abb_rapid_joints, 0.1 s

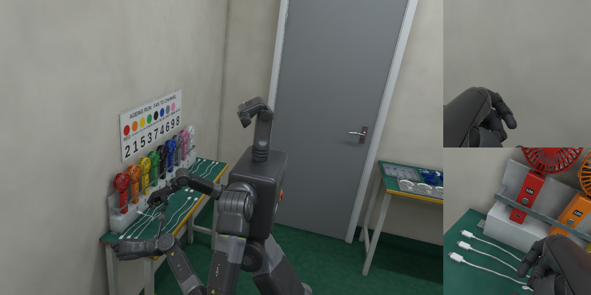R joints 22 17 -26 108 17 -80 40, 483 -96 108, 1 27 -96, 100 -4 -1, 9, tips 17 29 107, 18 64 108, 6 44 75, -10 40 66, -22 39 60. L joints -9 40 -19 130 -22 -56 103, 437 249 162, 67 -33 -66, -66 -67 -34, 12, tips 17 -28 107, 17 -66 108, 7 -44 74, -10 -40 66, -22 -40 59. Torso joints 351. Base. Camera -197 1098 1023, 28 -88 -38, -94 -32 7
T_ROB_R: MoveAbsJ [22.0,16.6,-26.5,108.1,16.5,-80.3,40.2], vmax, fine, tool0;
T_ROB_R: g_MoveTo 9.5;
T_ROB_R: Set_thumb [17.1,29.3,106.7];
T_ROB_R: Set_index [17.8,64.0,107.5];
T_ROB_R: Set_middle [6.2,43.6,74.8];
T_ROB_R: Set_ring [-9.9,40.1,66.4];
T_ROB_R: Set_little [-21.7,38.8,60.0];
T_ROB_L: MoveAbsJ [-8.6,39.6,-18.8,130.5,-22.0,-56.2,103.4], vmax, fine, tool0;
T_ROB_L: g_MoveTo 12.0;
T_ROB_L: Set_thumb [16.8,-28.0,106.8];
T_ROB_L: Set_index [17.3,-66.3,107.7];
T_ROB_L: Set_middle [6.6,-43.6,73.8];
T_ROB_L: Set_ring [-9.8,-40.3,66.1];
T_ROB_L: Set_little [-21.8,-39.5,59.1];
Set_torso [350.7];
Set_base [0.0,0.0,0.0];

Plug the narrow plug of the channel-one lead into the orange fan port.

T_ROB_R: MoveAbsJ [21.9,16.6,-26.4,108.2,16.6,-80.2,40.2], vmax, fine, tool0;
T_ROB_R: g_MoveTo 9.7;
T_ROB_R: Set_thumb [17.1,29.2,106.7];
T_ROB_R: Set_index [17.6,63.3,107.8];
T_ROB_R: Set_middle [6.1,44.4,74.5];
T_ROB_R: Set_ring [-10.8,40.2,66.2];
T_ROB_R: Set_little [-21.3,38.8,60.3];
T_ROB_L: MoveAbsJ [-8.5,39.5,-18.9,130.5,-22.1,-56.3,103.3], vmax, fine, tool0;
T_ROB_L: Set_thumb [16.8,-28.1,106.8];
T_ROB_L: Set_index [16.9,-66.1,107.6];
T_ROB_L: Set_middle [6.6,-43.7,73.9];
T_ROB_L: Set_ring [-9.8,-40.3,66.2];
T_ROB_L: Set_little [-21.3,-39.5,58.4];
Set_base [1.0,36.5,0.0];
